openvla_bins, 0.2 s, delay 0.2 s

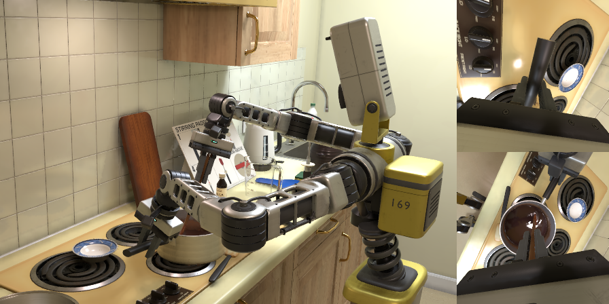R -74 72 1469, -29 96 3, -93 -27 -27, 9. L -209 244 1350, -40 82 41, -75 -55 36, 23. Base. Camera 673, 4 -97 -25

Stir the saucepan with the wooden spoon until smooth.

135 123 144 135 130 125 0 128 128 128 128 128 128 40 128 128 128
